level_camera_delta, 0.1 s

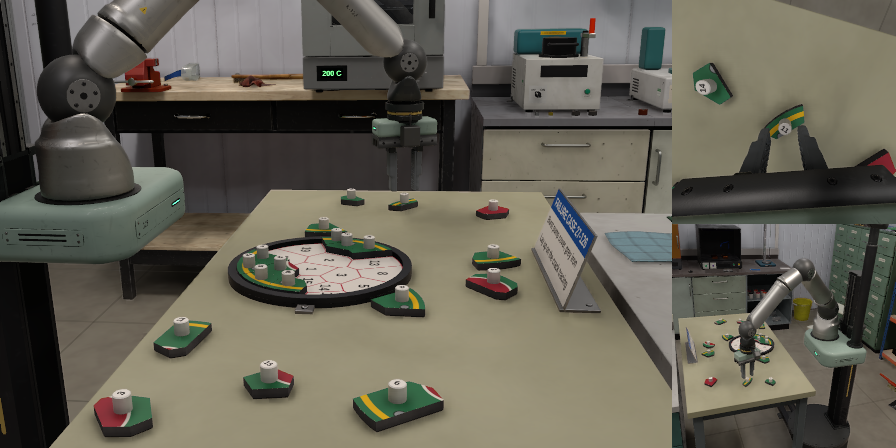R 122 306 1309, 0 100 0, 98 0 21, 32. Base. Camera 354, -1 28 96, 100 2 0

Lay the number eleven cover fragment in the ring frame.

R501512501 B500500500
